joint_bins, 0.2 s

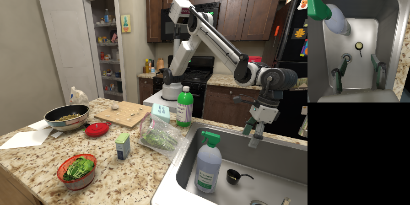R joints 41 39 122 -7 95 127, 547 -493 989, -14 -3 -99, -19 98 0, 76. Torso joints 331. Base. Camera 431 -1103 1344, -43 82 -37, 89 46 -1

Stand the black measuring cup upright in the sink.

129 120 118 135 123 127 154 128 128 128 128
